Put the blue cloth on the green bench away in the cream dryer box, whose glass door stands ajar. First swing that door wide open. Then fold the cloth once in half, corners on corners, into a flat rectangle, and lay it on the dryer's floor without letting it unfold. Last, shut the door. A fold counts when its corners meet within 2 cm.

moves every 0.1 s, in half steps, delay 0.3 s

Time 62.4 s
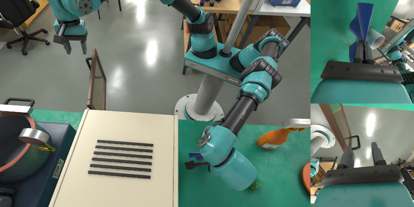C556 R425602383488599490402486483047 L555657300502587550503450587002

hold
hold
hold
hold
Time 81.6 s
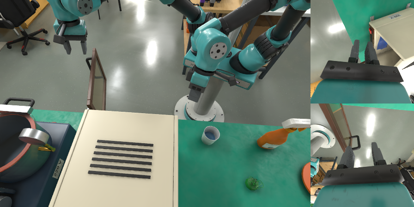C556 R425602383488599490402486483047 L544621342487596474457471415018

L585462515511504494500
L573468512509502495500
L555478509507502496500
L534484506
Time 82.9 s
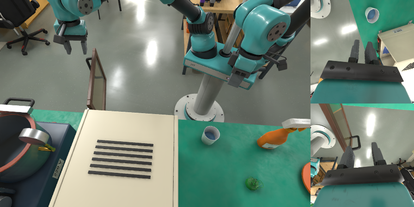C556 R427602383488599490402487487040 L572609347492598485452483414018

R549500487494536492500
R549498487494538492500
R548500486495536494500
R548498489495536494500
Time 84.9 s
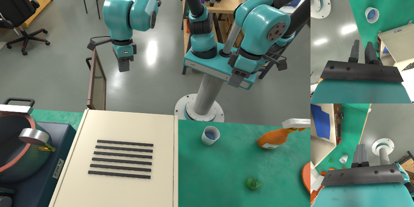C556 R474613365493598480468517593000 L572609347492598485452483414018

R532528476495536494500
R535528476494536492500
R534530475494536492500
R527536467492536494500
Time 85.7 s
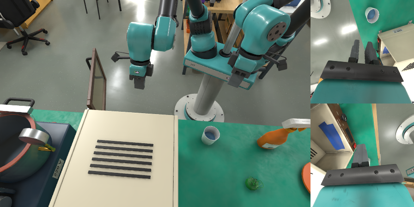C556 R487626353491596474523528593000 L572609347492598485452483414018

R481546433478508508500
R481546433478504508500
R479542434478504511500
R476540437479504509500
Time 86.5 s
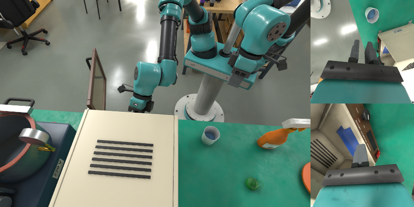C556 R483646324477583449534556575000 L572609347492598485452483414018

R477518451487500506500
R479516453487500506500
R479516455489500506500
R483516464491500505500
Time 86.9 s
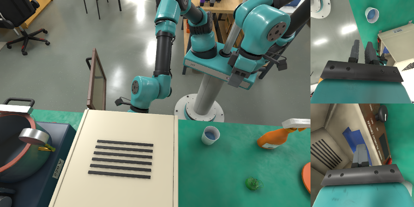C556 R479651313473576440531565569000 L572609347492598485452483414018

R487514475
R490512482
R494510487498498501500
R495506494
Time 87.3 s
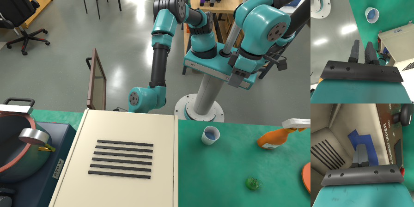C556 R475655304471570435529571564000 L572609347492598485452483414018

hold
hold
hold
R497504497
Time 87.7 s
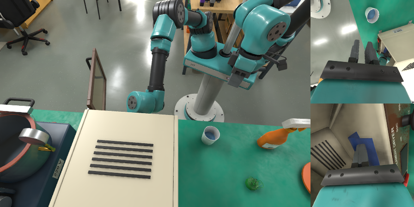C556 R474656302471569434528572563000 L572609347492598485452483414018

R496504493501496502500
R496504493500492500500
R496502493500492500500
R497502490500492500500
R498500491500494500500
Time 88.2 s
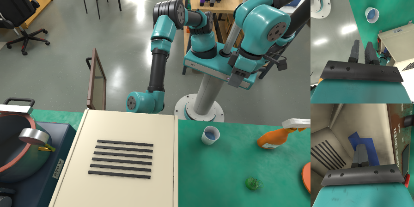C556 R474656301472569434527572564000 L572609347492598485452483414018

R498500494498496501500
R499500496500496503500
R499500498
hold
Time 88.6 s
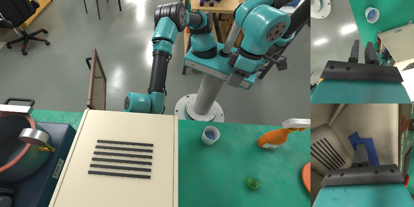C556 R473656299476569432524572565000 L572609347492598485452483414018

hold
hold
hold
R500502500
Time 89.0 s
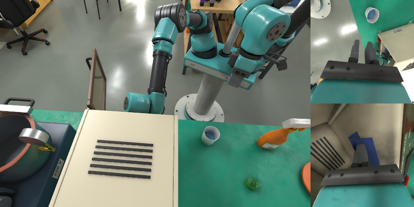C556 R473656299476569431522573565000 L572609347492598485452483414018

hold
R500504500
R500504500502500499500
R500504503503500497500
R502504506506502498500
R502506509507502496500
R503508510509502498500
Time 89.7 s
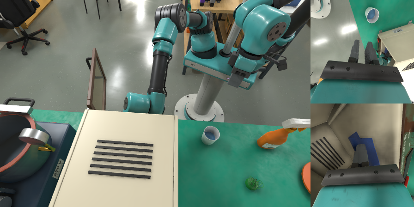C556 R473656299477569432523572566000 L572609347492598485452483414018

R503508513510504497500
R504510515512504495500
R504512515513504494500
R506514516515504496500
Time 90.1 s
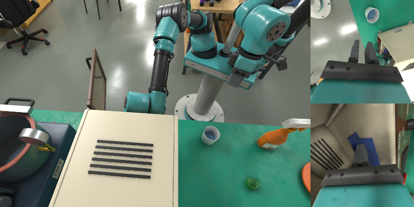C556 R473656301477574436525568569000 L572609347492598485452483414018

R507516518515504496500
R507516518513504494500
R507516518515504493500
R505518519516502494500
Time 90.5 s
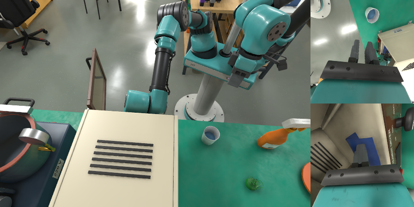C556 R474657305477579443529561574000 L572609348492598485452483414018

R505518519515502496500
R504518517512504495500
R504518515512504495500
R505516512
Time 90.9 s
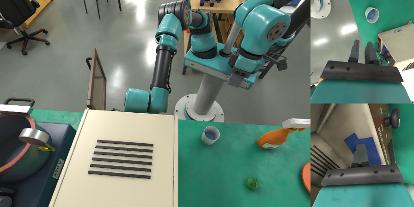C556 R475657308479585451533553578000 L572609348492598485452483414018

R503516510507500496500
R501514507506500498500
R501512504
hold
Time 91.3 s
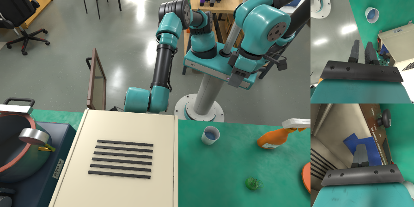C556 R476657311480587455536549580000 L572609348491598485452483414018

hold
hold
R501512504
R501514507
R501514510
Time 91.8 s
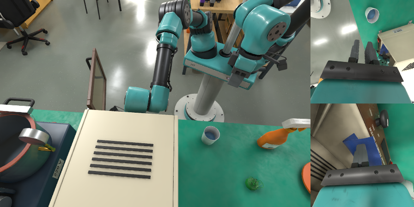C556 R476657311480588456536548580000 L572609347492598485452483414018

R500514513
R500514513
R499514508
R499514506
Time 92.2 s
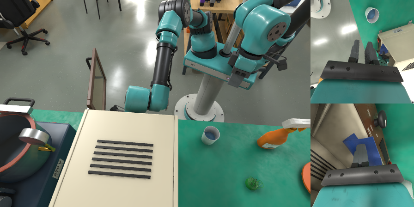C556 R477657313480588456536548580000 L572609347491598485452483414018

R500512503
R498502504
R497492505
R489486509506500498500
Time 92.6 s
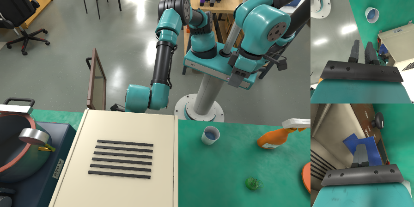C556 R477657314480588456536548580000 L572609348491598485452483414018

R480484517509500495500
R471494521513500494500
R468502521515500493500
R473506517513500494500
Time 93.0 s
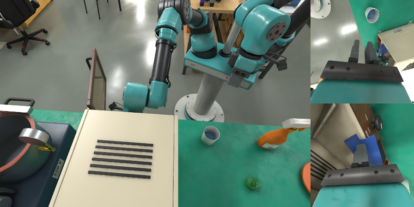C556 R474655316482590460537544582000 L572609347492598485452483414018

R480502514509500495500
R491502508
hold
R498500501501500502500
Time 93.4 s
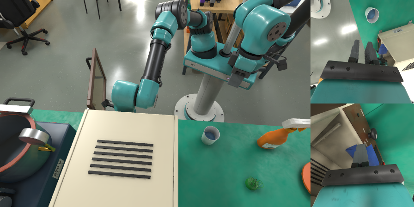C556 R468655320486594468538535586000 L572609347492598485452483414018

hold
hold
R497502503498500501540
R494504505496500501540
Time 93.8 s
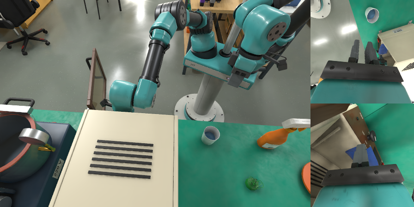C556 R468655320486594469538534586000 L572609347492598485452483414018

R492504506496500501540
R497506505497500503539
R497504503
hold
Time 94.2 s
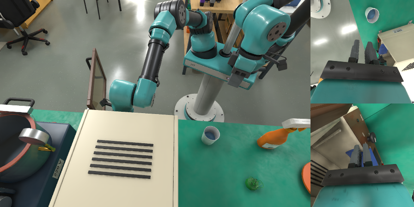C556 R467656321485593467538536585018 L572609347492598485452483414018

hold
R502500499
R500506497
R499510496
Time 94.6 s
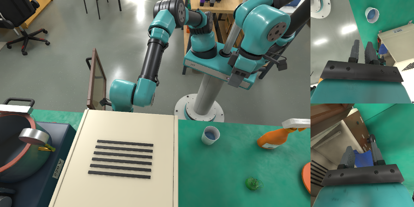C556 R466657322484593466538537585048 L572609347492598485452483414018

R496514495
R497512497
hold
hold
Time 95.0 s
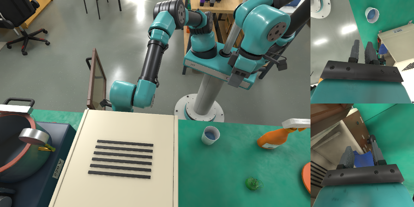C556 R466658321484593466538537585048 L572609347492598485452483414018

R500500500
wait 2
R502502499
R502502496
R500504497
hold
R499504498
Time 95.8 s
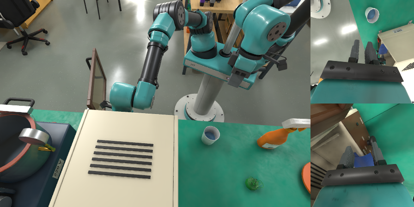C556 R466660320484593466538537585048 L572609347492598485452483414018

R500504497
hold
R500504500
hold
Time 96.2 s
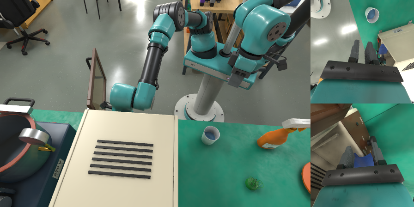C556 R466660320485593466538537585048 L572609347492598485452483414018

hold
R500504500500500500481
hold
R500504500
hold
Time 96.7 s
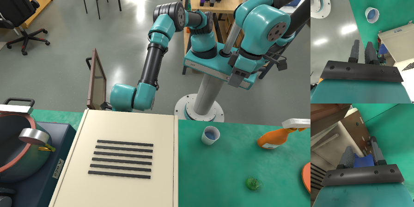C556 R466660320484593466538538585046 L572609347492598485452483414018

R501508502502500499497
hold
hold
R500508503
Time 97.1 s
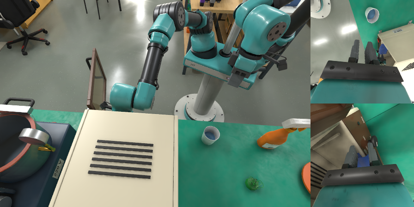C556 R466660320484592465538539584027 L572609347492598485452483414018

R501506504
hold
hold
R500506500
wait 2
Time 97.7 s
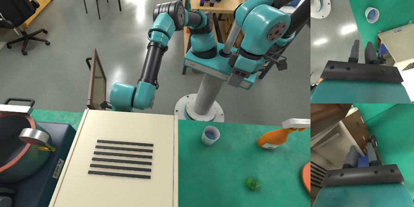C556 R466660320485592465538538584027 L572609347492598485452483414018

R502490506
R505480509
R511472504498500501503
R518472493493498504503
R525476477484498508500
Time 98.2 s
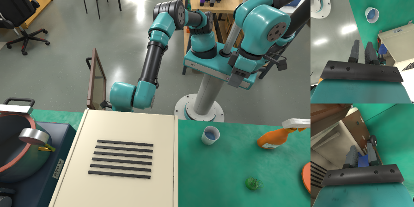C556 R467657321485592465538538584026 L572609347492598485452483414018

R529486463478498511500
R531492459476496509500
R529492463479496509500
R521502472485498507500
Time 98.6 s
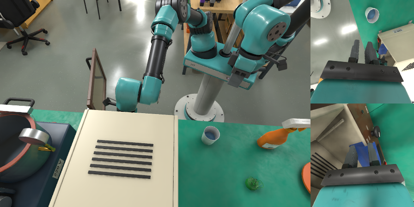C556 R472653316480587455534549580029 L572609347492598485452483414018

R513514481490498503500
R505520491
R502516496
R502510499
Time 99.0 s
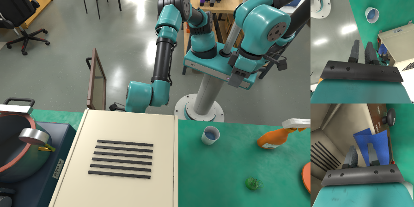C556 R477653310477580445530560575029 L572609347492598485452483414018

R502510499
R499510493
R500510487
R499510483
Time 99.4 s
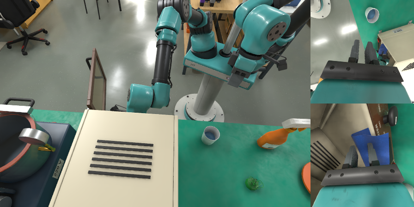C556 R477654310477580444530560574029 L572609348492598485452483414018

R496510483
R497510484
R498510486
hold
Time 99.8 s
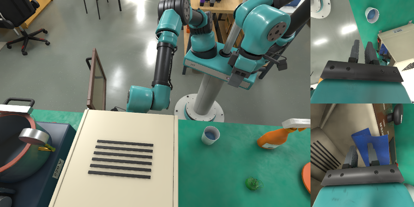C556 R477654306477580444530560574029 L572609347492598485452483414018

hold
R497500500
R497490503
R492484509503502497500
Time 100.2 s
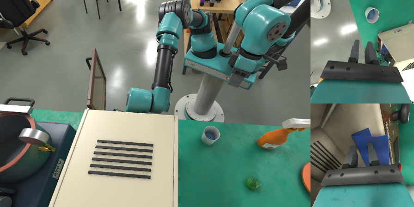C556 R476654305477580444530560574029 L572609348492598485452483414018

R483484517509502495500
R473496527518502493500
R468508534521502491500
R465510537521502491500
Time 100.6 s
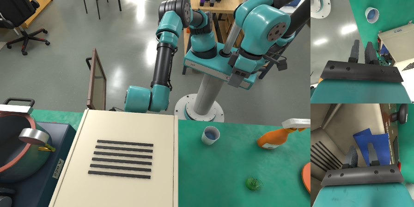C556 R474652307478582447532557576029 L572609347492598485452483414018

R468508534519504492500
R478506524516502494500
R484506516512502495500
R492502509
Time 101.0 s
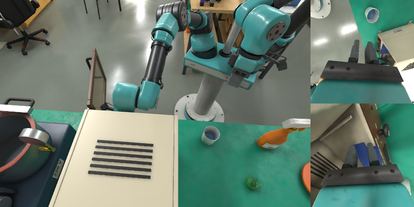C556 R467653314483590461537543583029 L572609347491598485452483414018

R498500504502500499500
hold
hold
R502502506500500500513
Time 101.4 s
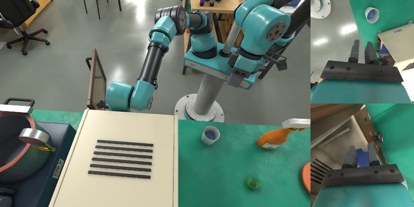C556 R465654317485593466538537585029 L572609347492598485452483414018

R507504512
R507508512
R505512509
R501516502
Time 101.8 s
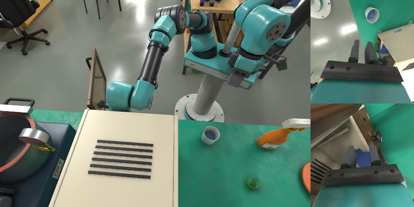C556 R466654318485593466538537585042 L572609347492598485452483414018

R499516496
R498516494
R497512497
R500508497
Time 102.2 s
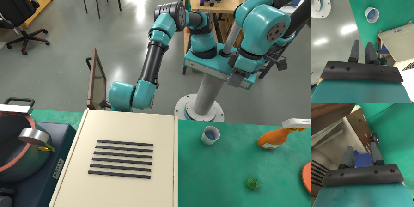C556 R466658319485593466538537585042 L572609347492598485452483414018

hold
R500500500
hold
hold
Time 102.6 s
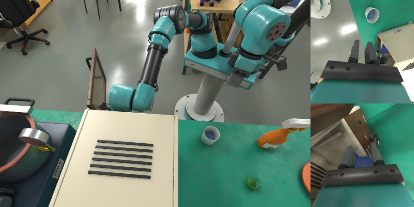C556 R466659318485593466538537585042 L572609347492598485452483414018

R502502496500506500500
R503502495500510500500
R503504495501508502500
R500504497
R499504498
R497502500
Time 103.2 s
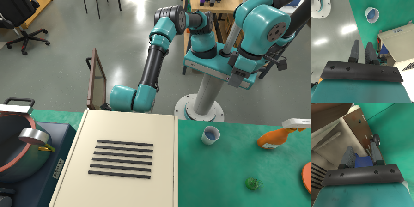C556 R466660317483593467542537583042 L572609347492598485452483414018

R499504498
R499506498
hold
hold
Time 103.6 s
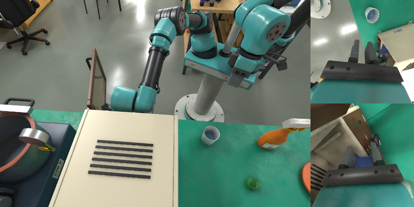C556 R466660317483593467542537583042 L572609347492598485452483414018

R501506502500500500490
R503504503
R505506506502500499500
hold
R501508502
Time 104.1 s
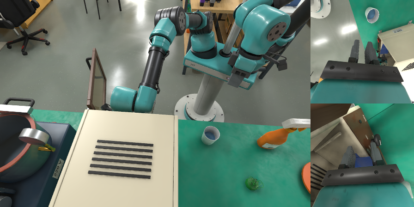C556 R466660317482592466542538582035 L572609348492598485452483414018

hold
R501506502
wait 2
R501506502503500500490
R501506504
R502508506
